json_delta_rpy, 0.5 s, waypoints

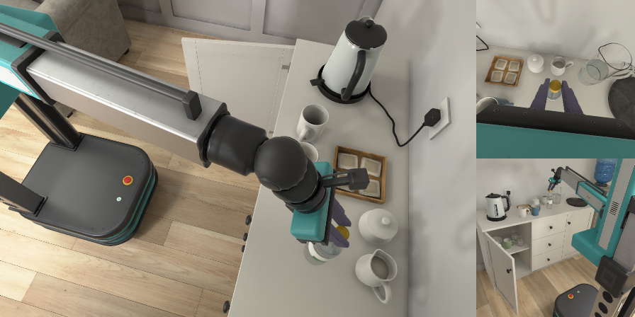R 1010 -180 1023, 58 0 -81, -1 -100 0, 31. Camera 840 -374 1612, -10 45 -89, 97 26 2

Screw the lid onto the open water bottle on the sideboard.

{"arm": {"position": {"x": 0.2, "y": 0.0, "z": -6.2}, "rotation": {"roll": 0.0, "pitch": 0.4, "yaw": -33.6}, "grip": 0.16}}
